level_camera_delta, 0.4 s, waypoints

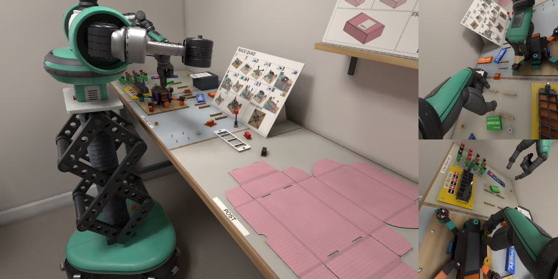R -230 402 1343, 1 100 0, -9 0 100, 7, tips 15 35 124, 23 58 125, 6 58 124, -10 41 57, -22 42 52. L -272 309 1552, 0 100 0, -92 0 39, 21, tips 15 -22 125, 15 -72 125, 6 -43 74, -10 -40 66, -22 -39 60. Base. Camera 494, 0 47 88, 100 1 0

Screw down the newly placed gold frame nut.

R500500502501600499493t502508498i499495498m500496498r500501499l501499500 L500500500500500500501t500500500i500500500m500500500r500500500l500500500 B500500500
